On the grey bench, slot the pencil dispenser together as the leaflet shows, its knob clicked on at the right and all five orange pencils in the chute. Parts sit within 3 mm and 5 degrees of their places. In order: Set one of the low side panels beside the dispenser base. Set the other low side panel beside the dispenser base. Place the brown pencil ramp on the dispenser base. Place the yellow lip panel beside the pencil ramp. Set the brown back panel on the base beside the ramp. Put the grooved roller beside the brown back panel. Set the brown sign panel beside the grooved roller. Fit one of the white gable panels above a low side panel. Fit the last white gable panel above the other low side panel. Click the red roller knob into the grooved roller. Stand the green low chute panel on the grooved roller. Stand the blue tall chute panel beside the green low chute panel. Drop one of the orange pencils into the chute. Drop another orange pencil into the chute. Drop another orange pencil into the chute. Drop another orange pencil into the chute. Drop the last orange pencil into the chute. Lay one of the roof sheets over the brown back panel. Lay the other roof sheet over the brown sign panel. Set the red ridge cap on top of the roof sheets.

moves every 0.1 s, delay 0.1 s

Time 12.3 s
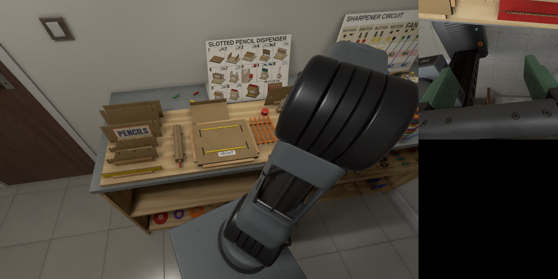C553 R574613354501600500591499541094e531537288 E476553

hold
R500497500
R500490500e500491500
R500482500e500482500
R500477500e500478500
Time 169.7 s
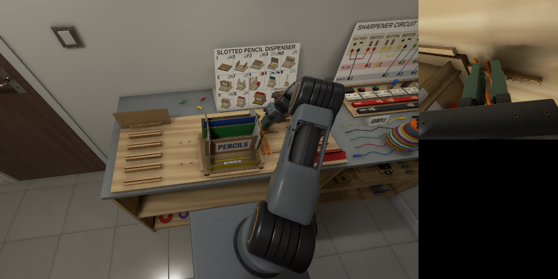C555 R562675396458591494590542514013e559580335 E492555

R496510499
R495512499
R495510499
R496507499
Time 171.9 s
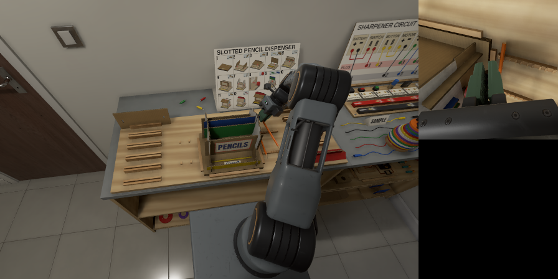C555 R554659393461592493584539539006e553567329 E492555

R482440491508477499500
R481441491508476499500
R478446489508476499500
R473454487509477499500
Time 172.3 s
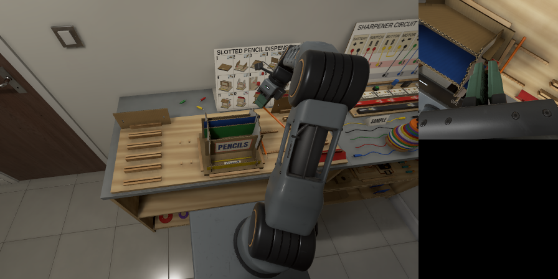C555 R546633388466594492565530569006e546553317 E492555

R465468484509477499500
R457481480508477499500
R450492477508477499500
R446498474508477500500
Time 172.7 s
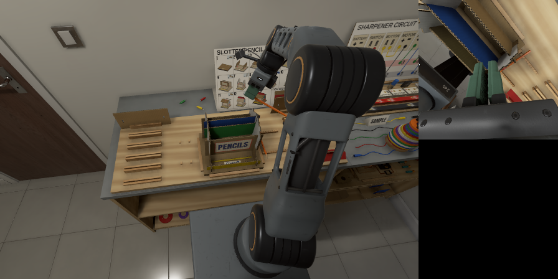C555 R531618381470595493537518591006e538544305 E492555

R445501474508477500500
R449504476508478499500
R459510481507480499500
R471514486506484500500
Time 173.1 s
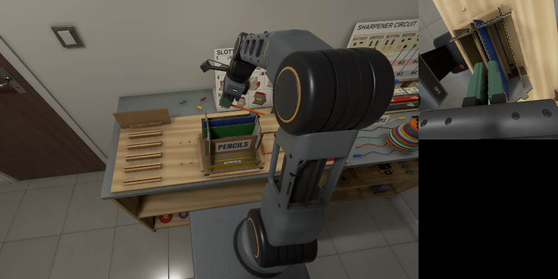C555 R508619370474596495503506600006e531540295 E492555

R484514493504490500500
R493511497502494500500
R498506500
hold
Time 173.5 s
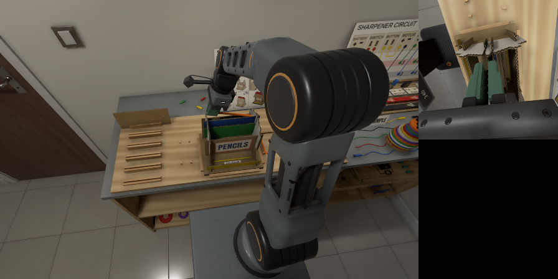C555 R499624366475597497486500599006e529540294 E492555

R501500500
hold
hold
R500501500500500501500
R501502500500500503500
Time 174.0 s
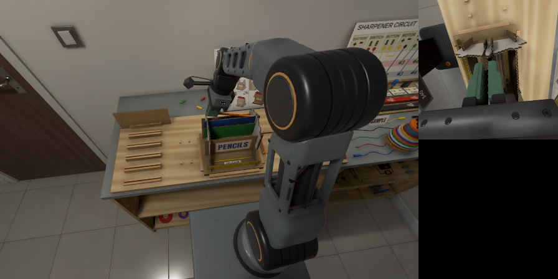C555 R499625366475597497485500599006e529540294 E492555

R503505500499500505500
R504507501499500508500
R505509501499500511500
R507511501499500512500
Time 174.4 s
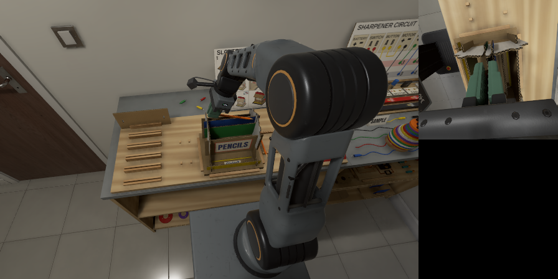C555 R500627366467594496485499599006e530540296 E492555

R508511501499500512500
R507510501498500511500
R505507501499500508500
R503505501499500505510
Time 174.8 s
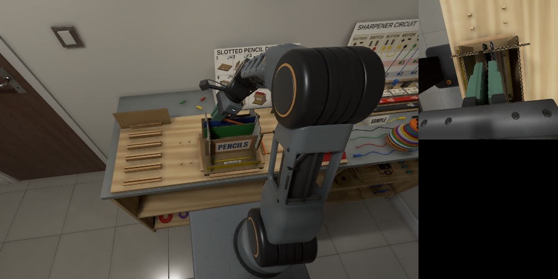C555 R503631366451587493485499599006e533542300 E492555

R502502500499500502507
hold
R500500500
hold
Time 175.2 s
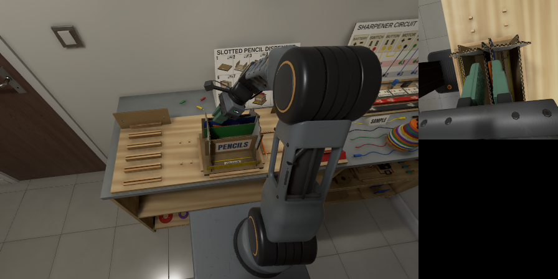C555 R504633367447585492485499599016e533542302 E492555

hold
hold
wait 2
R503498501500502500500
R508495504499504499500
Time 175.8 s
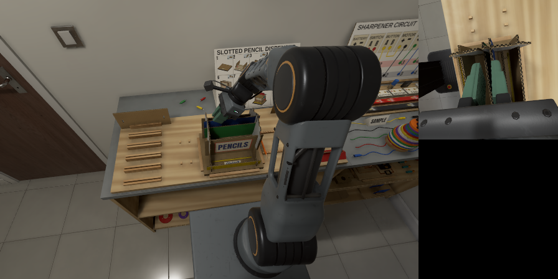C555 R504633367447585493485499599013e533542302 E492555

R518493509496508499500
R528493515493512499500
R539495521490517498500
R547498526488521497500
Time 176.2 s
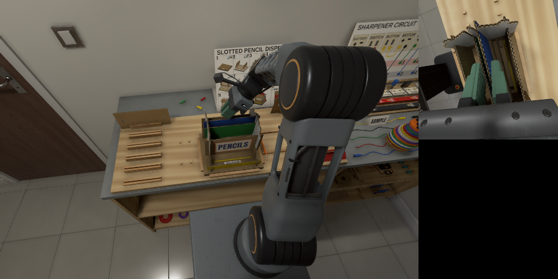C555 R513630372448585494500507600013e536543303 E492555

R551499528488523496500
R551500527488523496500
R550502526487524497500
R548506526487524497500
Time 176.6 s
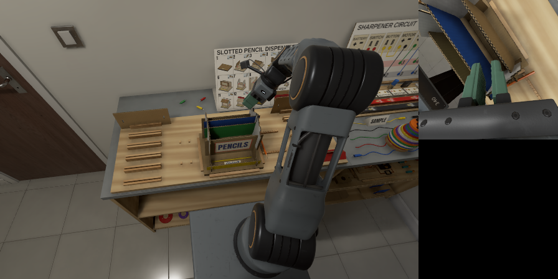C555 R535629384451587495534524591013e543548311 E492555

R539516522488523496500
R530527516488522496500
R520541510488523496500
R512551507488523497500
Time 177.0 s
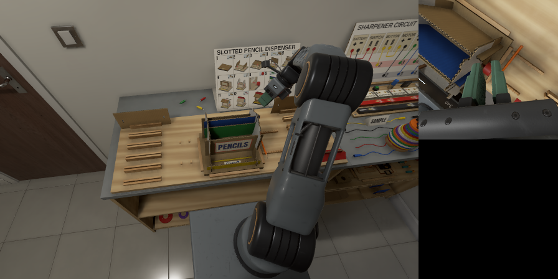C555 R551638392454588495564537567013e551557321 E492555

R507556504488523497500
R506556504489523496500
R506553503489521496500
R505547502490519497500
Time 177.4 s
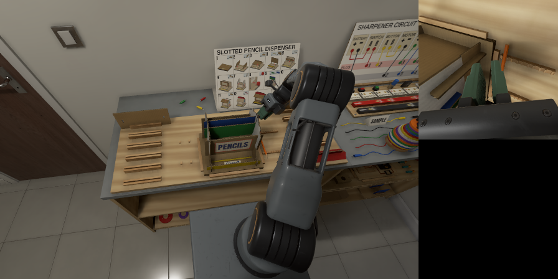C555 R555661395456590495584543534013e555568330 E492555

R504534502493514498500
R503521501496509498500
R501510500
hold
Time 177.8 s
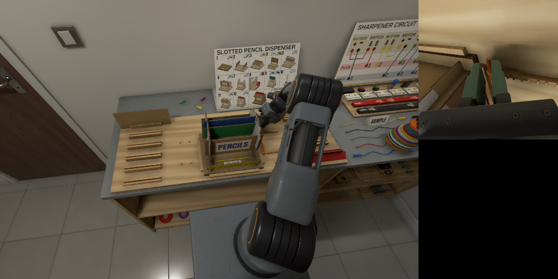C555 R556675395458591494590543513013e557578335 E492555

R500500500500500500500
hold
hold
R498502500
R497505500
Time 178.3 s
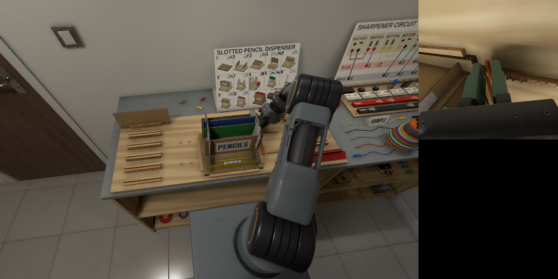C555 R556675395458591494590542513013e557578335 E492555

R495510499
R494512499
R495510499
R497507500
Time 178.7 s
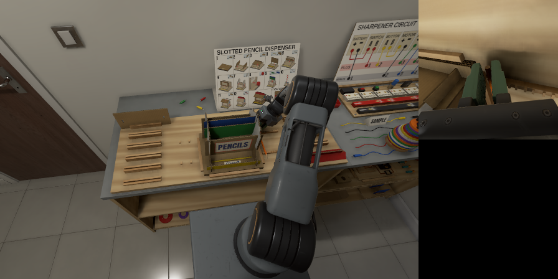C555 R554679395458591494590542513013e556580336 E492555

R498504500
R499501500
hold
R500500500500500500487
hold
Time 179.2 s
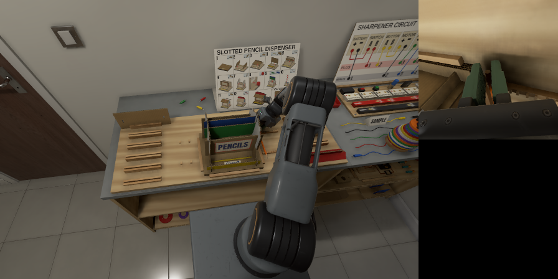C555 R554681395458591494590542513013e556581337 E492555

hold
hold
hold
hold
hold
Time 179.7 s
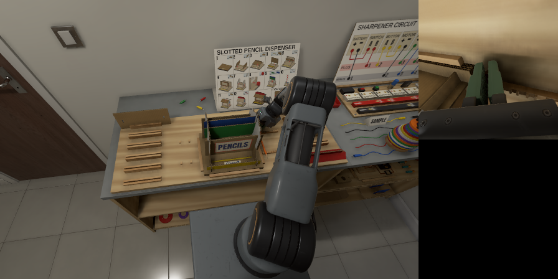C555 R554681395458591494590542513006e556581337 E492555

hold
R500495499500499500500
R499488499501498500500
R499476499502495500500
R498464499503490500500
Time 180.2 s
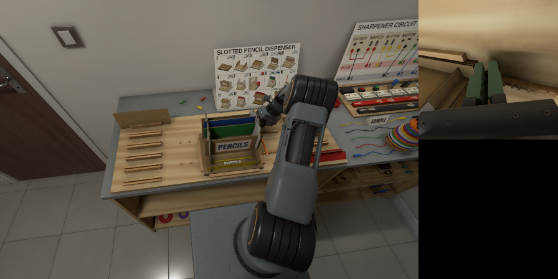C555 R553677395458591494589542516006e556579336 E492555

R496453498505485499500
R495446497507482499500
R495442497508480499500
R496441497507479499500
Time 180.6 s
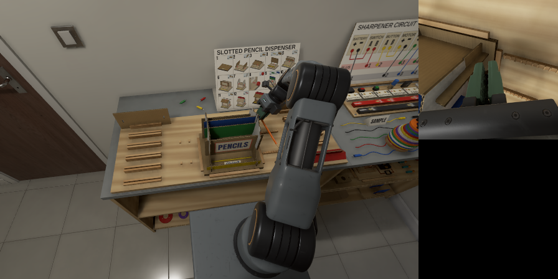C555 R552656394461592493583538540006e552567330 E492555

R495441497507479499500
R494442497507479499500
R491447495507480499500
R486454493507480500500
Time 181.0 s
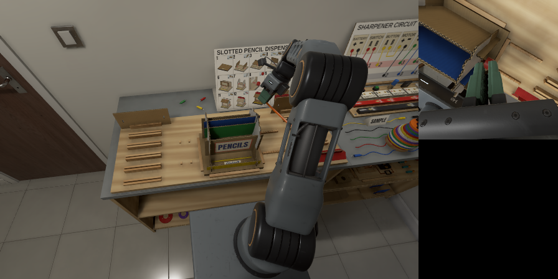C555 R549630392465593492567531568006e548556321 E492555

R475466487508479500500
R464479482508479499500
R455490478507479499500
R450497475507479499500
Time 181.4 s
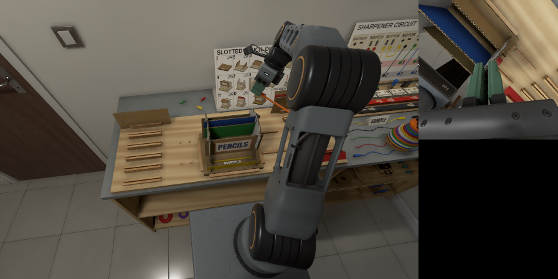C555 R537617385469595493542521588006e542548311 E492555

R448500474508480499500
R448500473508480499500
R450502474507480499500
R453505477507480500500
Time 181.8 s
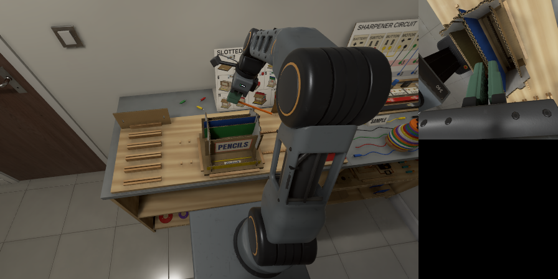C555 R514618373473596495513509599006e534541299 E492555

R463510482506482500500
R473514487505486500500
R486514493504491500500
R495511497502495500500
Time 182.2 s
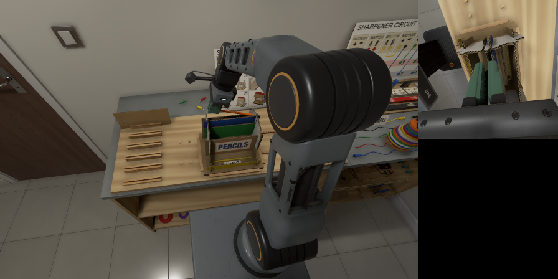C555 R500622366475597497488500599006e529539294 E492555

R499506500
hold
R500500500500500500500
hold
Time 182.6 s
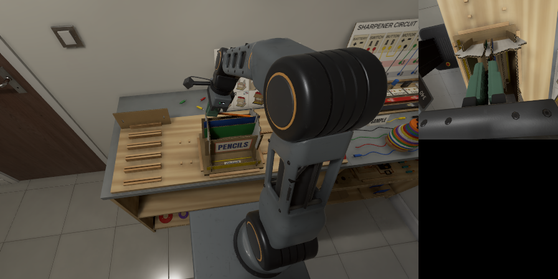C555 R499625366475597497486499599006e529540294 E492555

hold
R501502500500500501500
R502504500500500503500
R503508501499500507500
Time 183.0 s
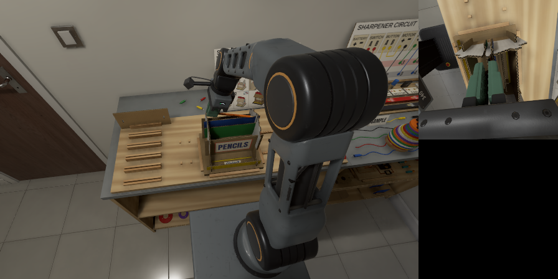C555 R499625366474596497485499599006e529540294 E492555

R505511501499500510500
R506513501499500512500
R507513501498500512500
R506510501499500510500
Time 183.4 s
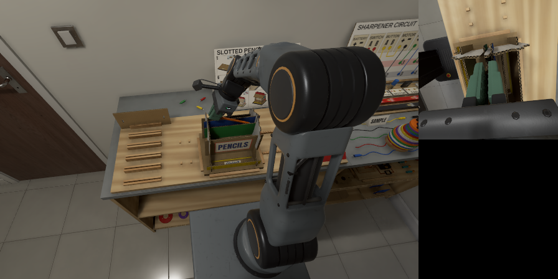C555 R501630366459591495485499599006e531541297 E492555

R504507501499500506510
R502503500500500503507
R500502500
hold
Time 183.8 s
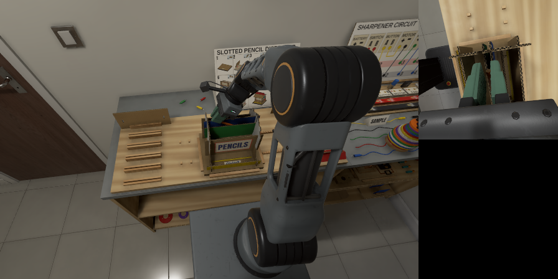C555 R503633366452587494485499599015e532542300 E492555

hold
hold
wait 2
R503497502500500498500
R508494506500500496507
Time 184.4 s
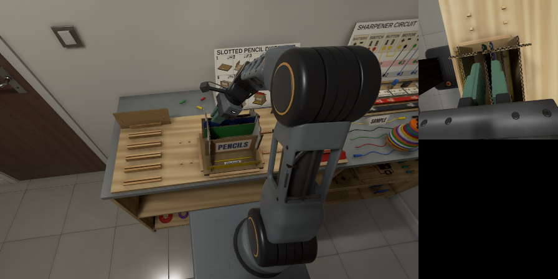C555 R503633366452587494485499599013e532542301 E492555

R517493514501500493500
R528493523501500488500
R539494532502500483500
R546496537503500480500
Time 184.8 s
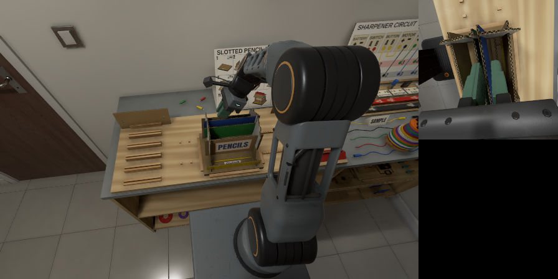C555 R510630372462592495485499599013e533543302 E492555

R549498540503500479500
R550499541503500478500
R550501541503500478500
R549504540504500478500
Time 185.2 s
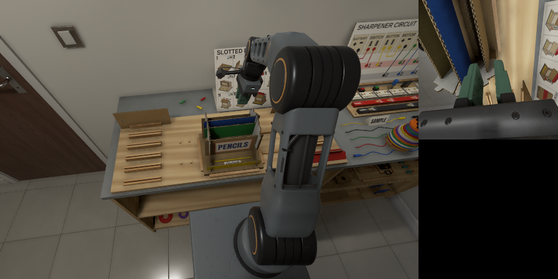C555 R530628389491600499485500599020e535548312 E492555

R545514536504500477500
R540524532503500477500
R534536527503500478500
R530546523504500478500
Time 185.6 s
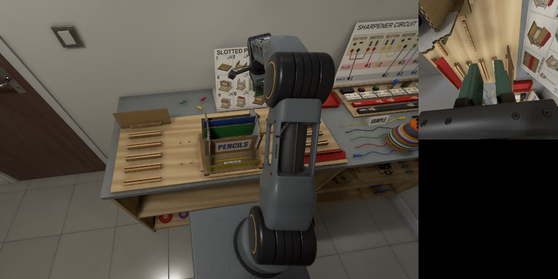C555 R550634405524597504486500599020e536558324 E492555

R526550521504500478500
R525550521504500478500
R523547519503499479500
R520541516503499482500
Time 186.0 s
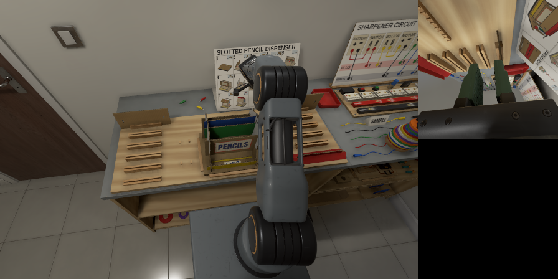C555 R562654415554584508487499599020e535574337 E492555

R515531512503500487500
R509520508502500491500
R504509503
R501503500
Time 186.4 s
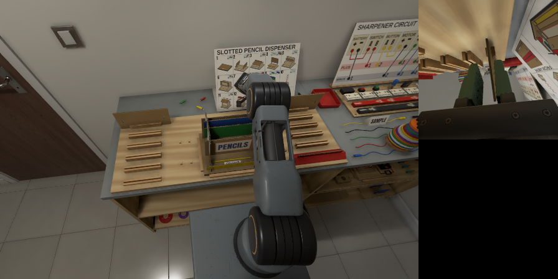C555 R569667421570571510486499599020e535589343 E492555

hold
hold
R504501501
R509501501
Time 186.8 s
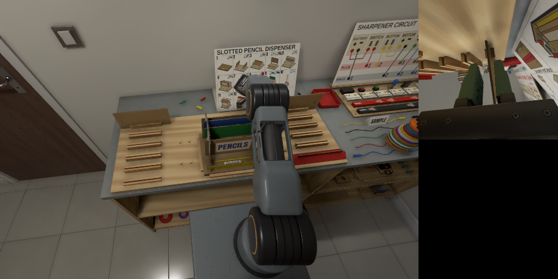C555 R569668421571570511486499599020e535590344 E492555

R515503501
R517503502500500500480
R514502502
R510501501
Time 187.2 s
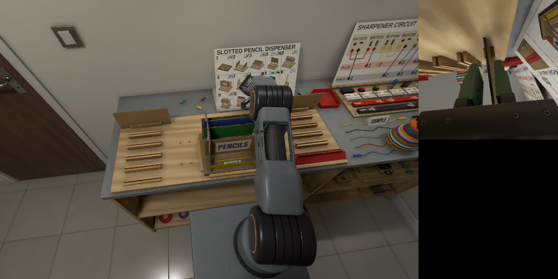C555 R576669422571570511486499599020e537592344 E492555

hold
R501501500
hold
hold
hold
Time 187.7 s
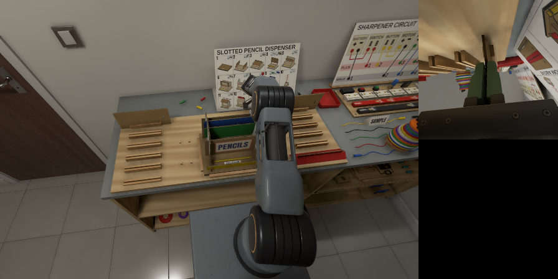C555 R578669422571570511486499599003e539592344 E492555

hold
R500496500
R500490500
R500478500
R500467500
R500455500
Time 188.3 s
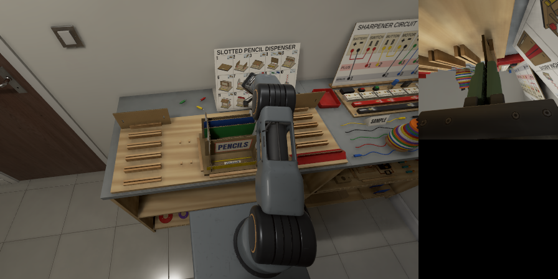C555 R578665422571570511486499599003e539589343 E492555

R500447500
R499442500
R496443498501500500500
R486452494504500500500
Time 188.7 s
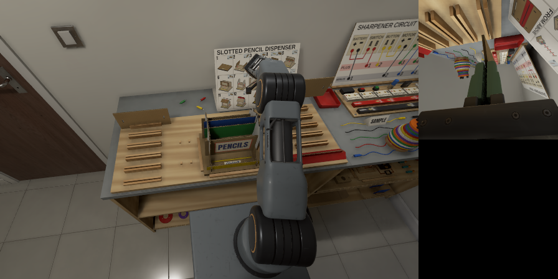C555 R577643422570570511486499599003e538577338 E492555

R474465489508501501500
R460479484512501502500
R450491480514501503500
R446497477516501503500
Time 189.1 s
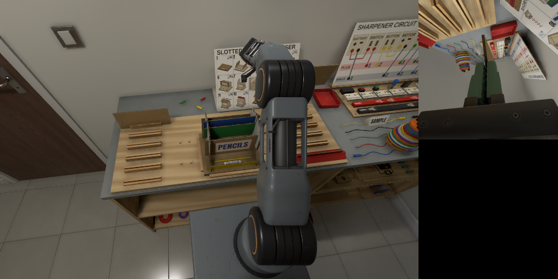C555 R566627417569570519487487598003e534563329 E492555

R444499476517501503500
R442500475517501503500
R442500476517501503500
R443501476517501503500
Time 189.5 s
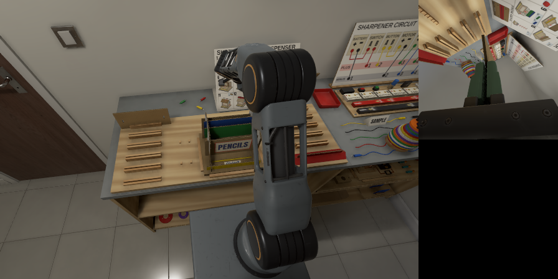C555 R542626406567566536489462592003e524553317 E492555

R443501476517501503500
R443502476517501503500
R443504476517501504500
R444507476517501503500
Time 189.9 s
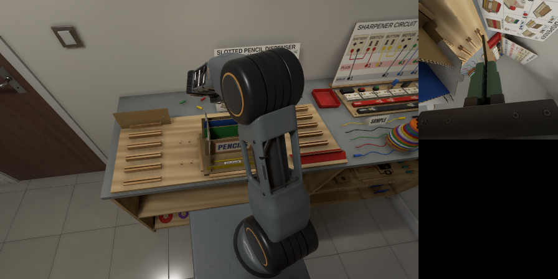C555 R517627396564557551492439578003e515549309 E492555

R447509477516501503500
R455510480514501502500
R465510483511501502500
R479509488507500501500
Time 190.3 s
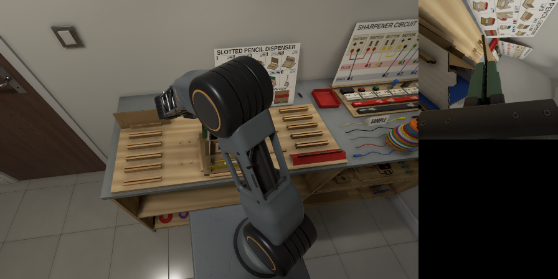C555 R495630385562547563497421562003e504551306 E492555

R491506493503500501500
R498503497
hold
hold
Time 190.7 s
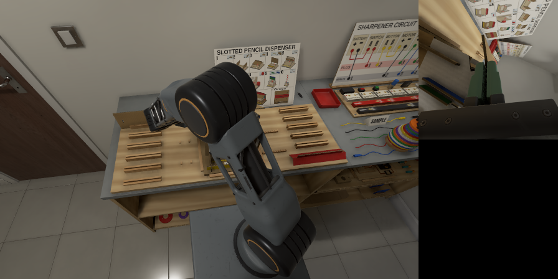C555 R489633382562543566498417556003e500553305 E492555

hold
R500501500
R500503499
R500504498
R501503498
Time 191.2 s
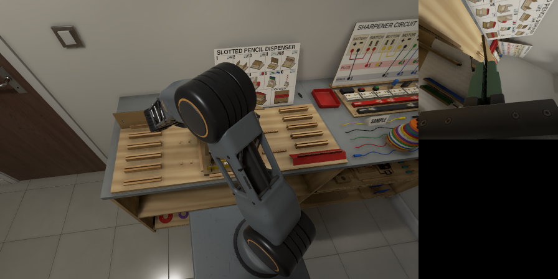C555 R489633381562544566498417556003e500554305 E492555

R500502498500500499500
R498502498
R496502499
R496501499
